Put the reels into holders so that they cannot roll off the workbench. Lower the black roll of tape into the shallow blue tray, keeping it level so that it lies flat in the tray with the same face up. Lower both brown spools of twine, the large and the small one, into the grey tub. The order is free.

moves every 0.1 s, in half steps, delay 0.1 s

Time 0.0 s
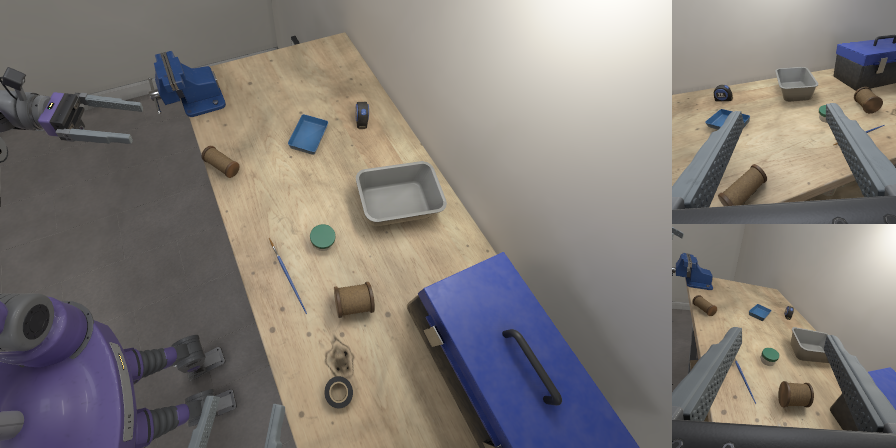C565 R475614242513514598596474491080e367587200 L403627365598518505507492401080e348588262

hold
R500492500 L501492502
R503476500e501480502 L503476500e503480500
R504460502502500499500e504462505 L503462500502500499500e507460502
R505458503e504452505 L505458503e511450507
R505474503e502460506 L505474503e511458507
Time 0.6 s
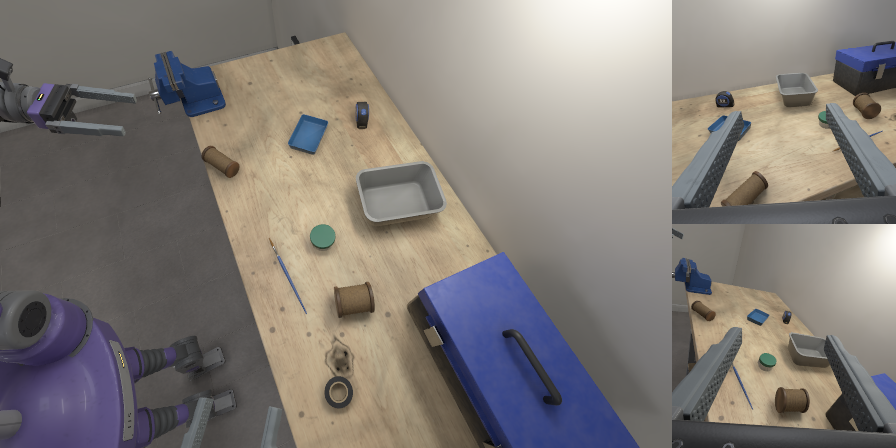C565 R476606242513512598596473491080e367581200 L403619365598517505507493401080e349581262

R497490500498500501500e501478504 L496488498498500501500e508476504
R492502496 L492500496498500501500
hold
hold
hold
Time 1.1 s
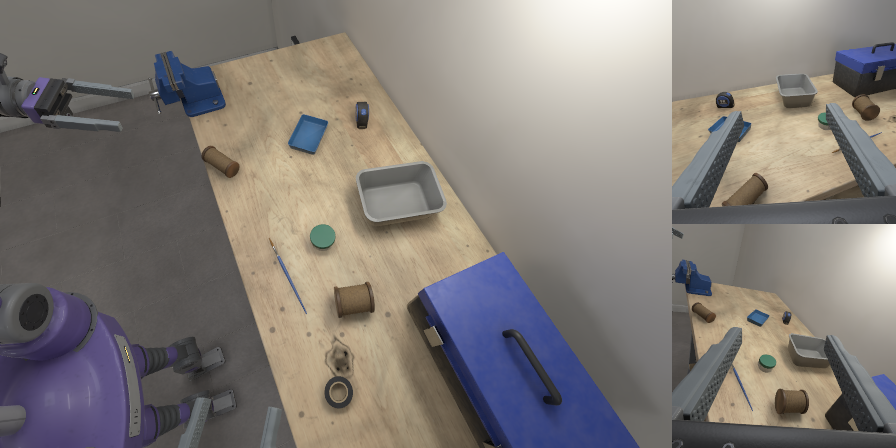C565 R475605242513513598596473491080e367578201 L402618364598518505507492401080e350578263

R506500501 L507500502
R508498491498502501500 L512504498503500497500
R508494478500506500500 L519508495508498494500
R515488462499512498500 L536514491514496489500
R525484449499516498500 L558520489519494485500
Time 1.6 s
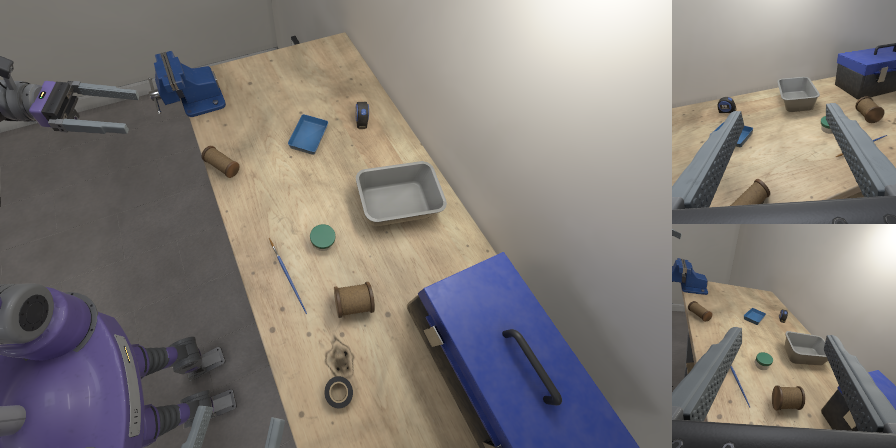C565 R477604237518514597595473487080e367578202 L407620364599513508508497400080e349578262

R527482442500518500500 L576526482522492482500
R524484444500518500500 L586530476524490478500
R516486456499512498500 L590532471519490476500
R510492471499508498500 L590534468515490477500
R505496488 L593536465510490481500
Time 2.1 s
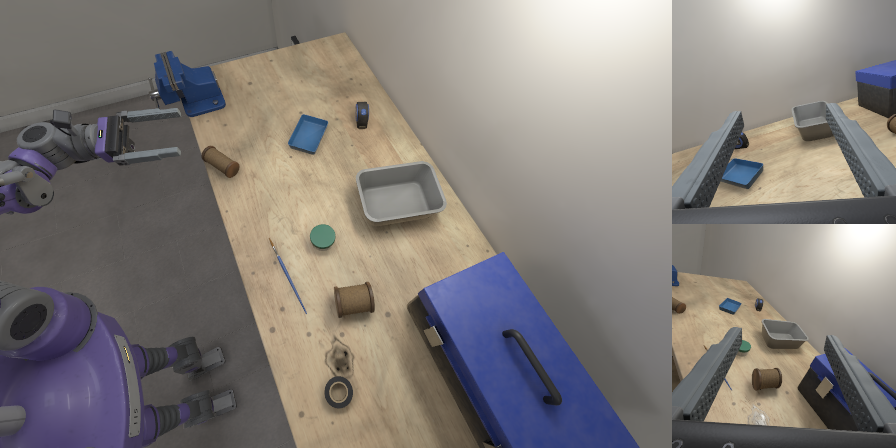C565 R483600224530515594593472474080e368578204 L430628357598491516518513402080e346577269

R503498497 L593536463507490484500
L591538459503492487500
L590540458498492494500
L589540453494492499500
R500500500 L589540451493492504500
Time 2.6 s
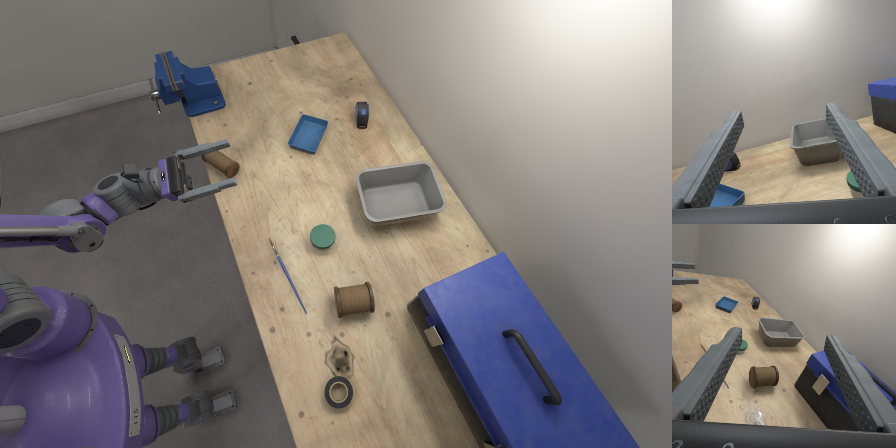C565 R483600224531515594593472474080e368578204 L456639346595481525527512405080e355578284

L588544449491494508500
L588546446489496512500
L585546443488496517500
L583544440489496522500
L581546434490498526500
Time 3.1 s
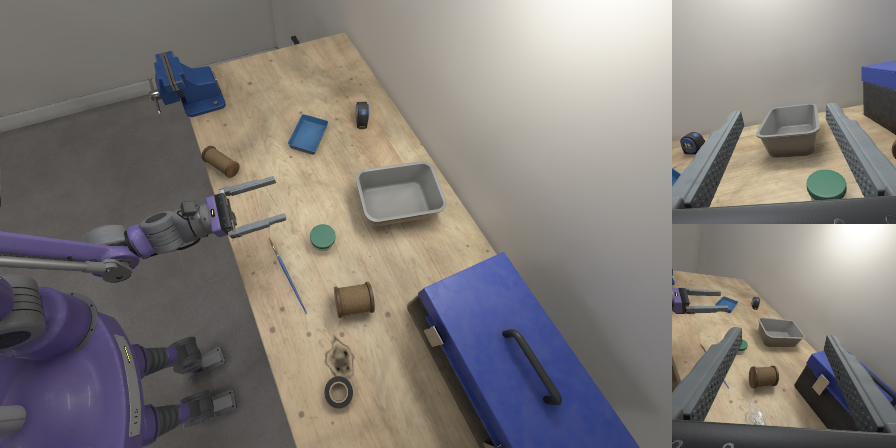C565 R483600224531515594593472474080e368578204 L479651332595496531531507405080e366581286

R500500500 L578546431490500529500
L574546426491500530500
L571546419491502533500
L565546416491506536500
L559544418492508538500
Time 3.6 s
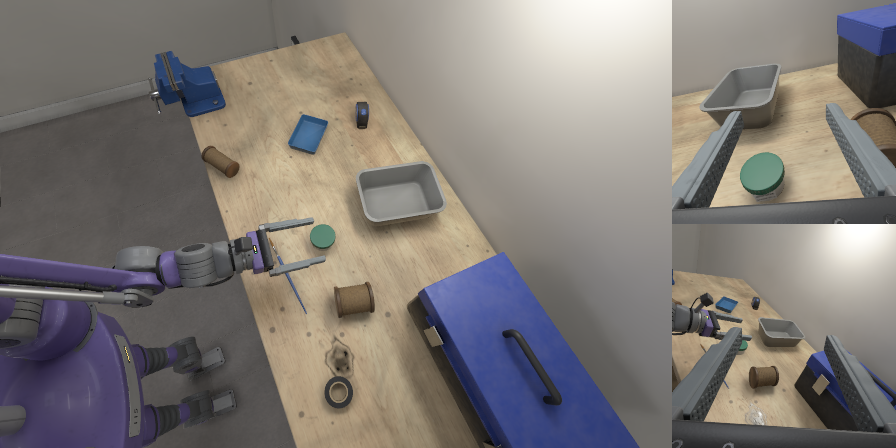C565 R483600224531515594593472474080e368578204 L499664312592527529529507404080e371582282

L552542419495508538500
L545540422495508535500
L537534431495510532500
L529528440496510527500
L519518456497508518500
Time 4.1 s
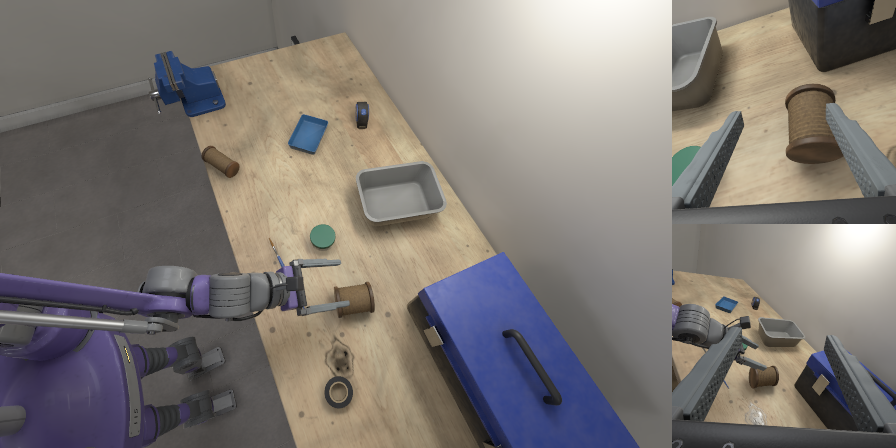C565 R483600224531515594593472474080e368578204 L511674292581555521518510402080e377584279

L510512474497504513500
L504506486
hold
hold
hold
hold
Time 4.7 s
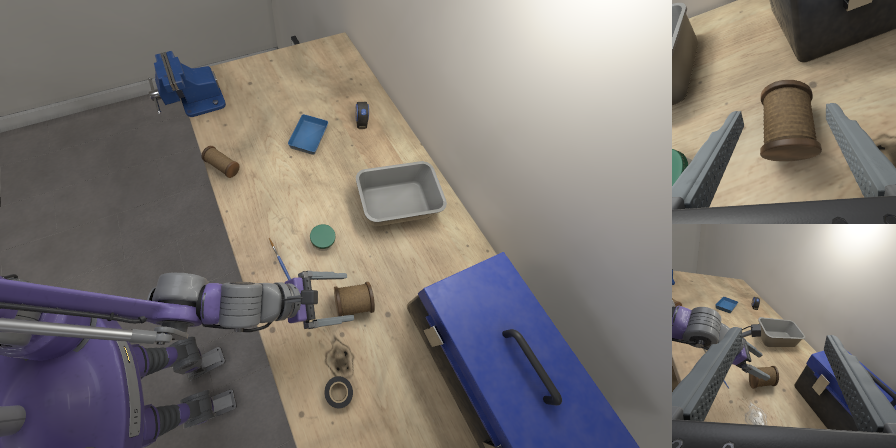C565 R483600224531514594593472474080e368578204 L513676288578560519516510402080e379585278

hold
L500500503
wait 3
L504506502
L510514502
R501500502 L515526503501500502500
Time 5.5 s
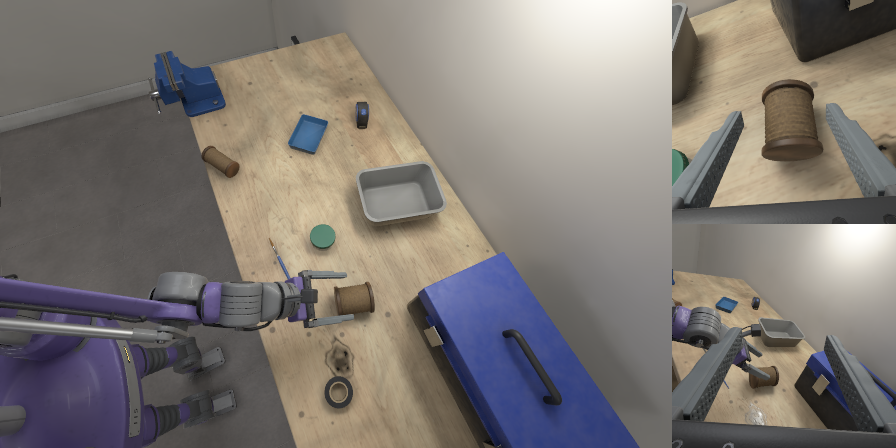C565 R483600224531514594593472474080e368578204 L513677289578560519516510402080e380586278

L521536504
L524544504
L525548505
L521544506
L517534505
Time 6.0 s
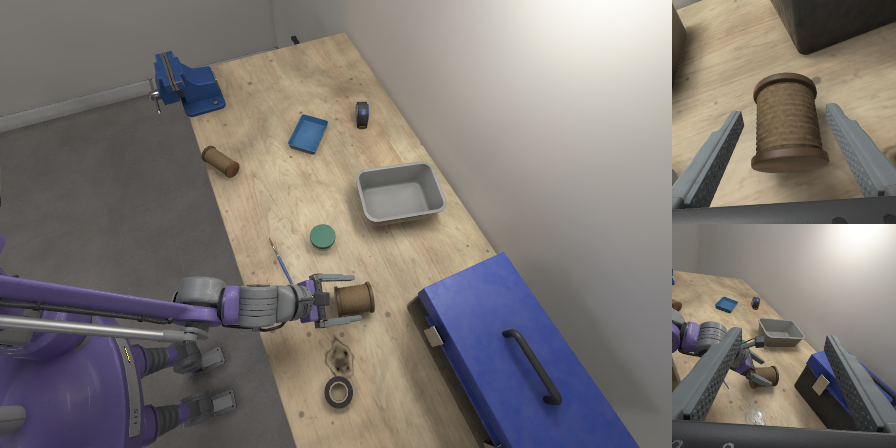C565 R483600224531515594593472474080e368578204 L519688290578560519516511402080e391592279

L511520501
L506510501
hold
L500502500
L500500500500500500476
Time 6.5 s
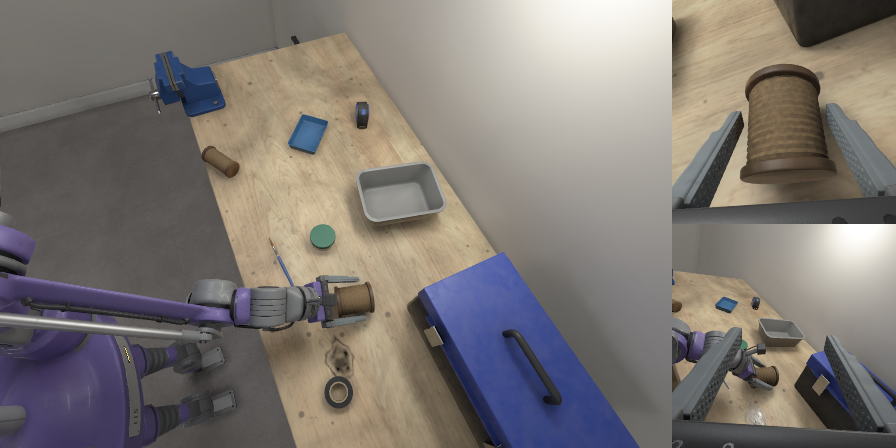C565 R483600224531514594593472474080e368578204 L521692291578560519516511402080e394594279

hold
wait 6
L499500498
hold
hold
hold
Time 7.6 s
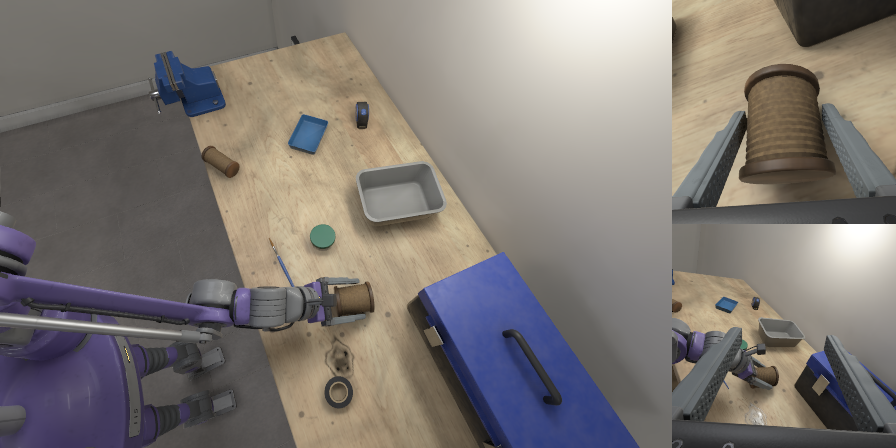C565 R483600224531514594593472474080e368578204 L521692290578560519516511402072e394594279

L500494500
L500484500
L501466502
L504450505502500499500
L510440515505498493500
L519436526507494486500
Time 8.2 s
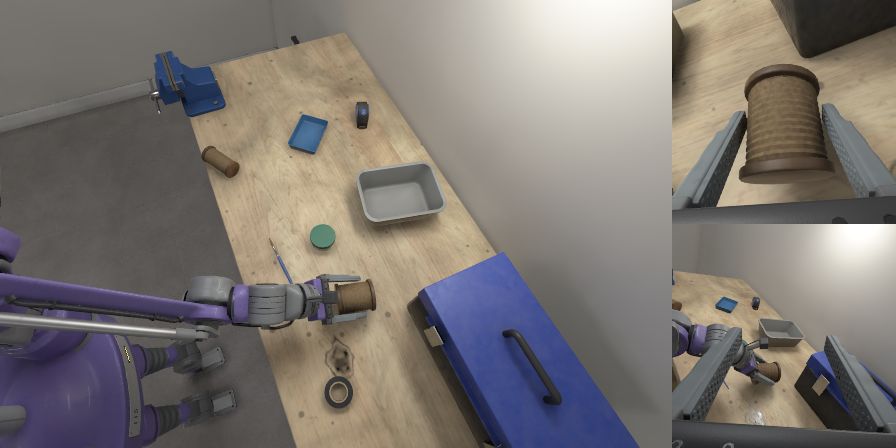C565 R483600224531514594593472474080e368578204 L522683291578560520516511402072e389590279

L529442541510492481500
L539450554514492476500
L546456563516492472500
L550460568516494469500
L550460570517498468500
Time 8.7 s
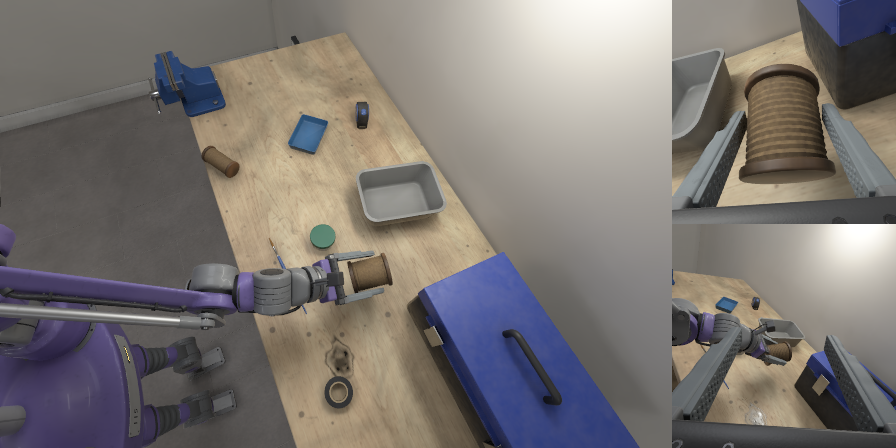C565 R483600224531514594593472474080e368578204 L531669305586539531526518405072e392593281

L553460571519502469500
L551464569517506473500
L552468566517510476500
L550476565517514483500
L547482560515516490500
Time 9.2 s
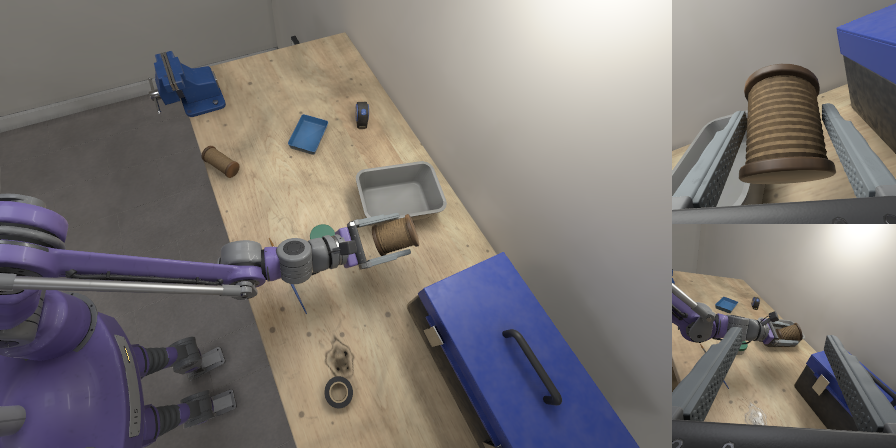C565 R483600224531514594593472474080e368578204 L546659324595511530526527407072e402602289

L534488545510514497500
L520498530507510502500
L512502524504506505500
L512500521502506506500
L515500521504506505500
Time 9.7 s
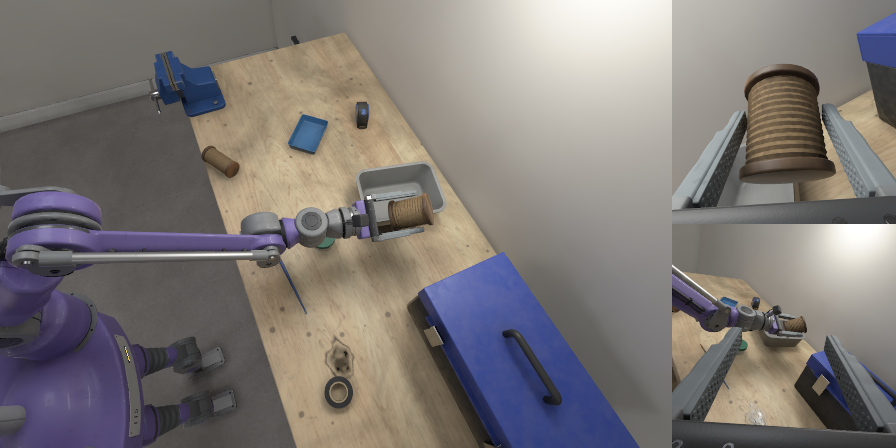C565 R483600224531514594593472474080e368578204 L553658334597509521517534407072e405607295

L517502527505508506500
L525508544504510515500
L531514560505512525500
L527520568504512530500
L520524569503508532500
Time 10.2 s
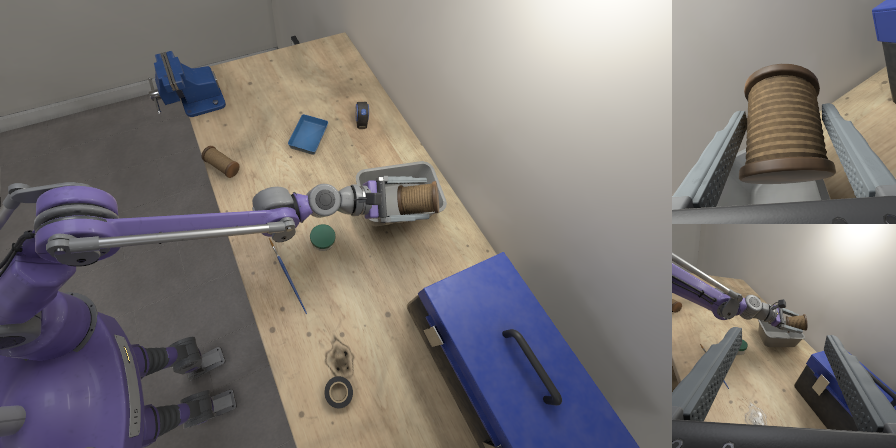C565 R483600224531514594593472474080e368578204 L560660346596523512503539408072e409615303

L514524568501502533500
L509522562501498533500
L503518552502496527500
L497514541502496522500
L494510528501496514500
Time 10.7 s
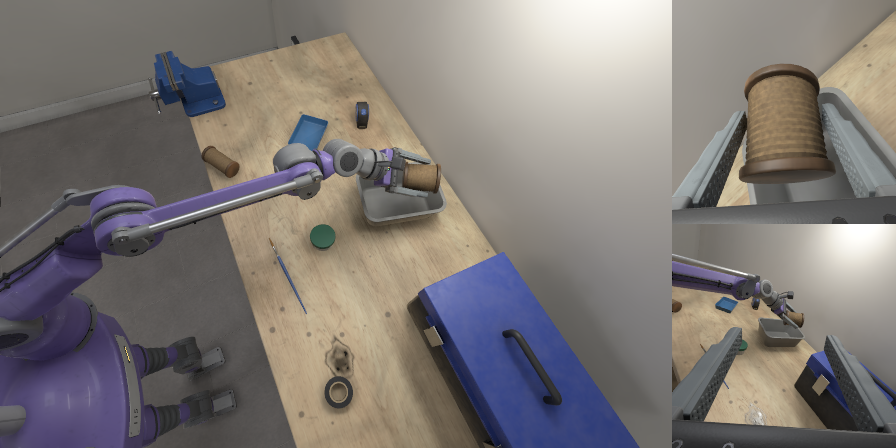C565 R483600224531515594593472474080e368578204 L562667362586550512490539408072e415632310

L496506514501498507500
L498500504500498503500
hold
L502498499500500500500
hold
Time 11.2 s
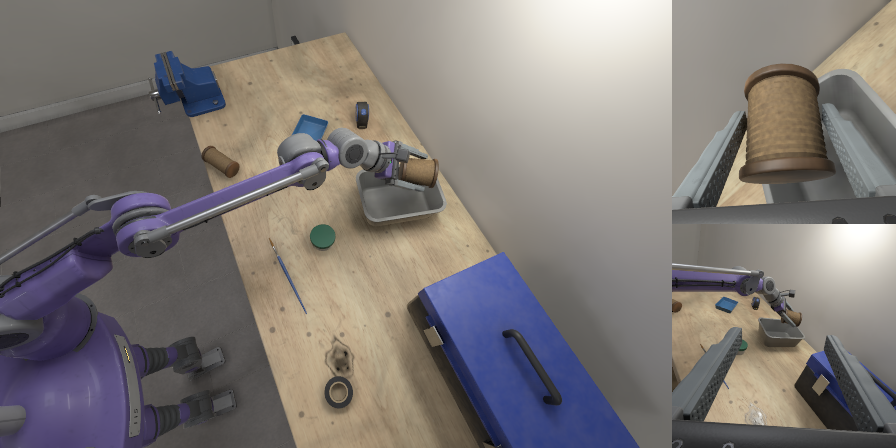C565 R483600224531514594593472474080e368578204 L562668365583555514490538408072e416636311

hold
L500510500
L500524500
L501542502
L501558502
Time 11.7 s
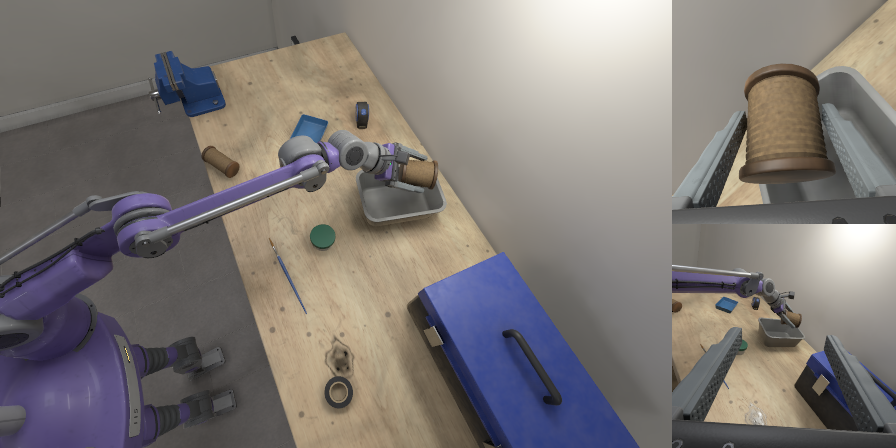C565 R483600224531514594593472474080e368578204 L562671365583554514490538408072e417637311

L501568502501500502500
L500568500
L500554500
L498538501
L498522501
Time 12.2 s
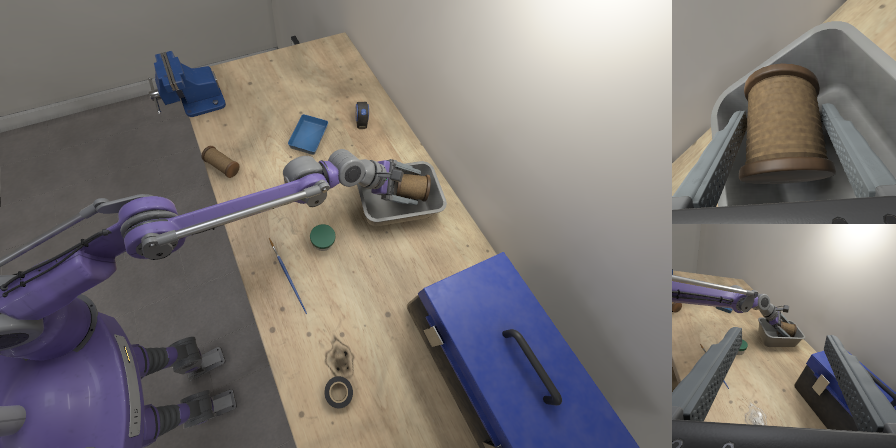C565 R483600224531515594593472474080e368578204 L562688366583555514490539408072e418641312

L499510498
L499504498
L500502500500500500510
hold
hold
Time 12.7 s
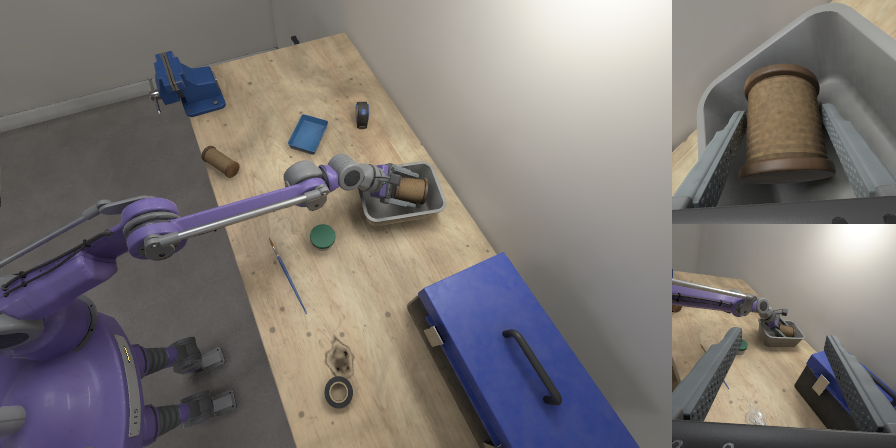C565 R483600224531514594593472474080e368578204 L562690366582555514490539408074e418641312

hold
hold
hold
L500492500
L500482500
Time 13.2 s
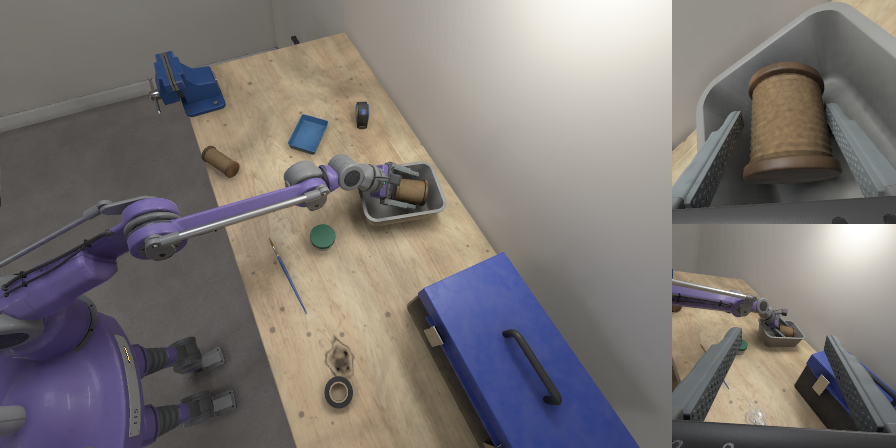C565 R483600224531514594593472474080e368578204 L562690366582555514490539408080e418641312

L499464498
L499446498
L496428495
L492422491
L488434476497500500500
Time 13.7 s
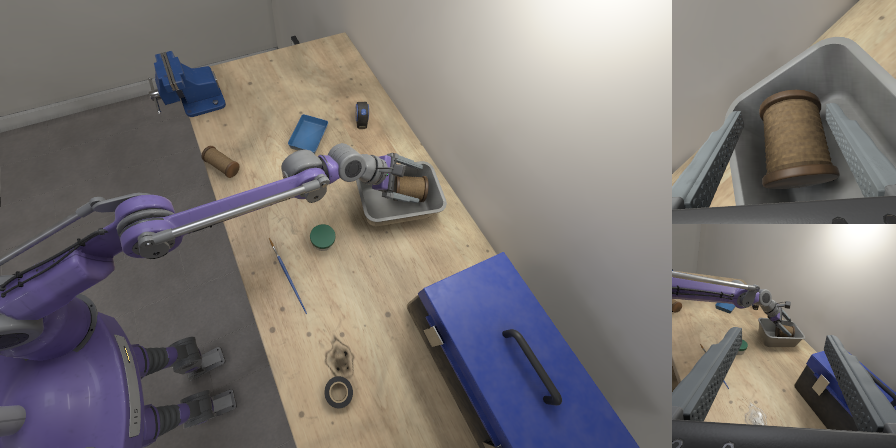C565 R483600224531514594593472474080e368578204 L561676365582555514490539408080e416634311

L484452461496500501500
L476478439494502502500
L465498420493502504500
L458510408491500502500
L454516403490502503500
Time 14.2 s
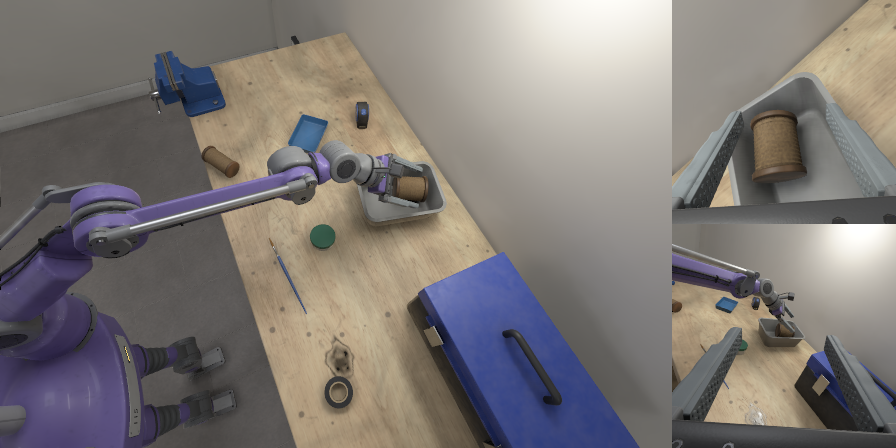C565 R483600224531514594593472474080e368578204 L555668349582557510488534407080e408613302

L455518400491502505500
L454518403491502505500
L456518402491504505500
L457518400491504505500
L457518400489504506500
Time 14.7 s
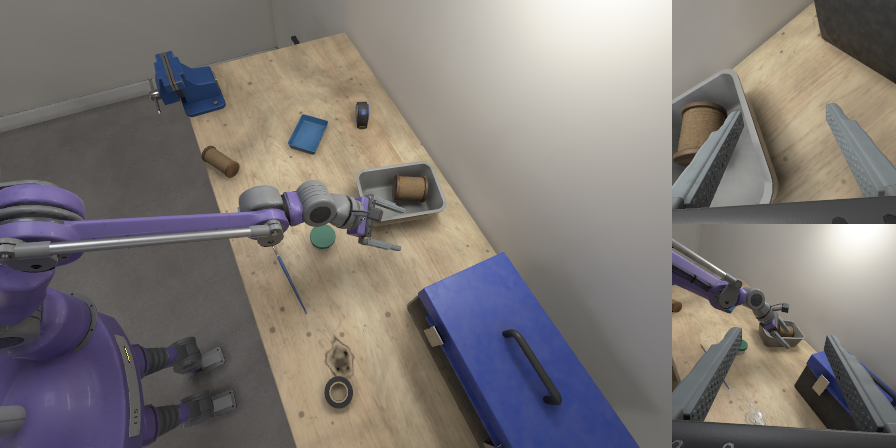C565 R483600224531514594593472474080e368578204 L542673322580560504486525404080e399600292

L456516402491504508500
L456516402492506506500
L455518400492506506500
L455518400492506506500
L457518400491506505500
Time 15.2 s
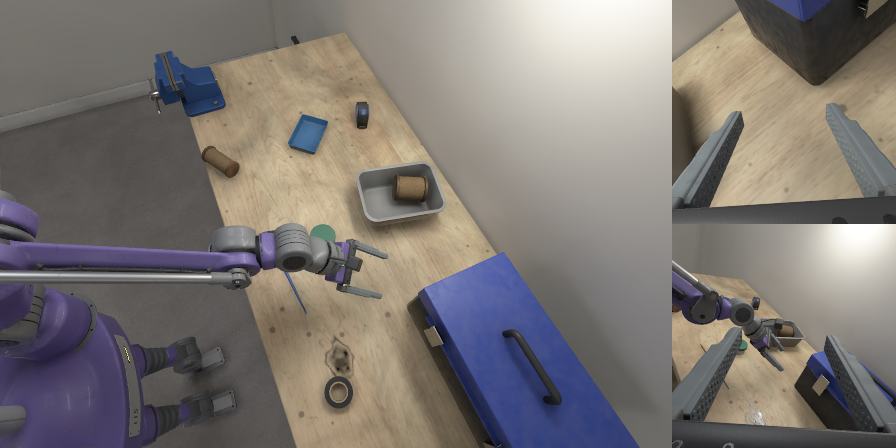C565 R483600224531514594593472474080e368578204 L530678295577564495480517403080e391592284

L457518400489506506500
L455516400491508508500
L455516400494508508500
L455518400494508508500
L456518402492510506500
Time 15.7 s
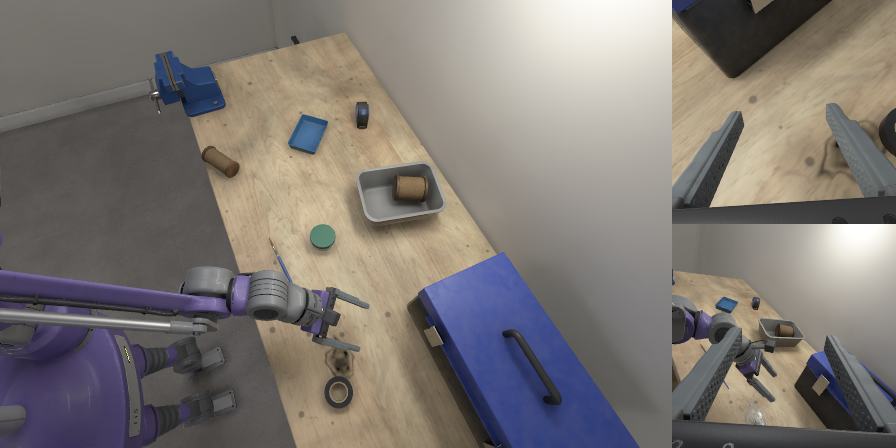C565 R483600224531514594593472474080e368578204 L518683267573567486474508404080e386589277

L457516403492510506500
L460514414494508508500
L465512428495506507500
L475510448495506504500
L485506469497504503500
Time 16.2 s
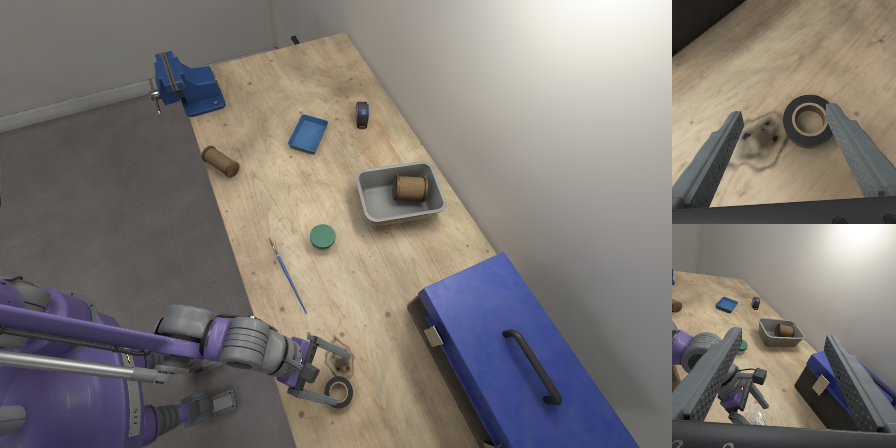C565 R483600224531514594593472474080e368578204 L508687244567570477467501406080e384587273

L493502485
hold
hold
hold
L504506499
L507514499
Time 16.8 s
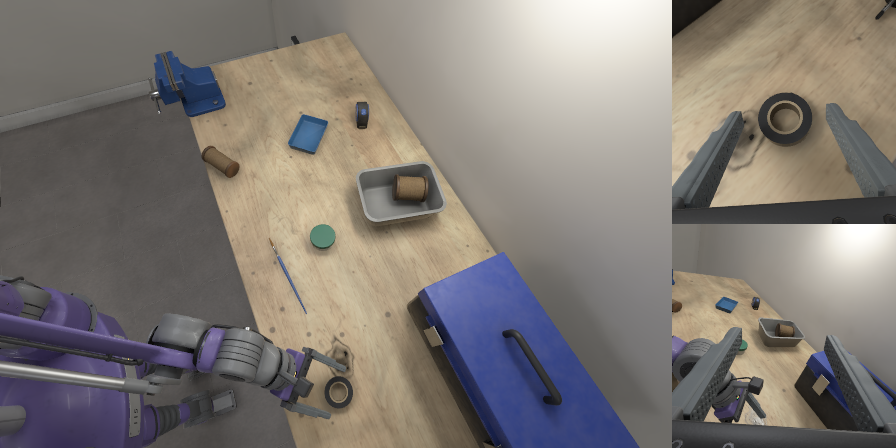C565 R483600224531514594593472474080e368578204 L506687241567570475466500406080e384588272

L510524497
L512528496
L515530496501500502500
L512528496
L507520496
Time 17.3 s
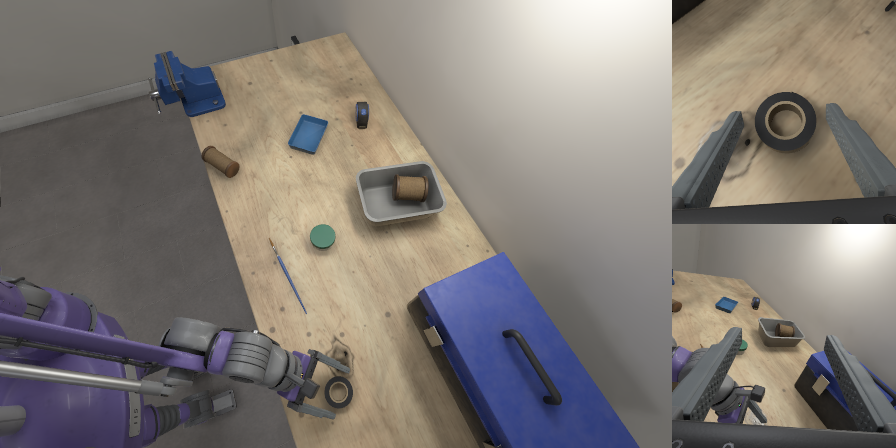C565 R483600224531515594593472474080e368578204 L510694240566571476466500406080e390592271

L504512499
hold
hold
L500500500500500500466
hold
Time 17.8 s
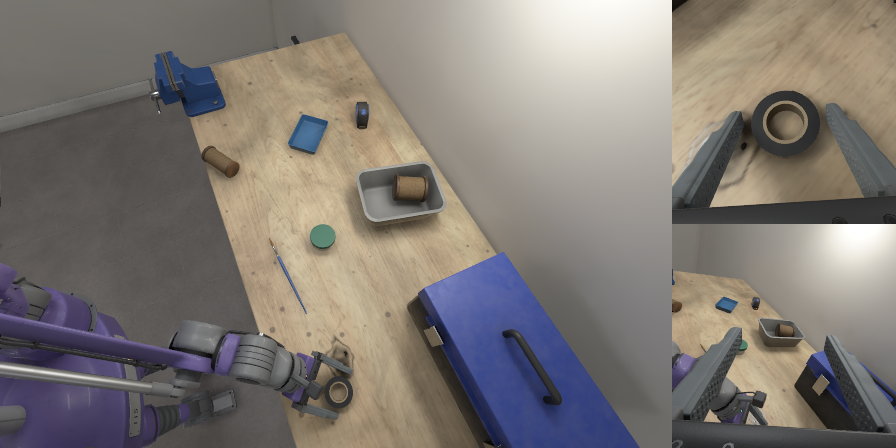C565 R483600224531514594593472474080e368578204 L510696240566571476466500406080e392592270

hold
hold
hold
hold
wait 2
L500492500
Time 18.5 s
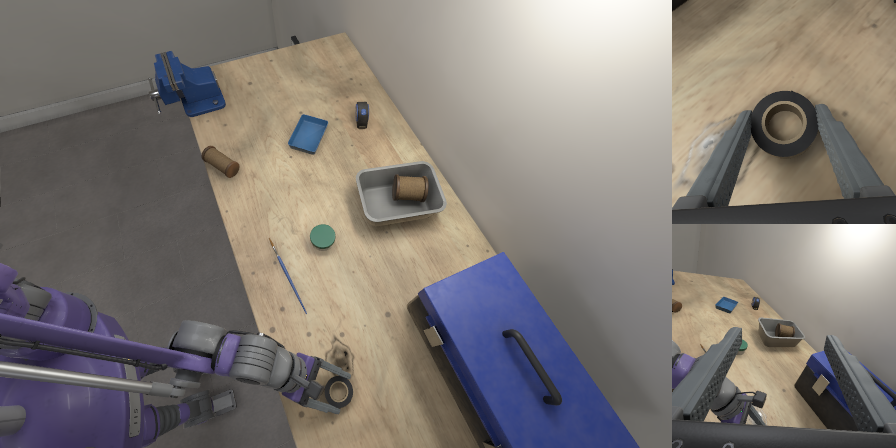C565 R483600224531514594593472474080e368578204 L510697240566571476466500406059e392592270

L501484502
L499472511
L497464525500498500500
L495464548500496500500
L493468570499494498500
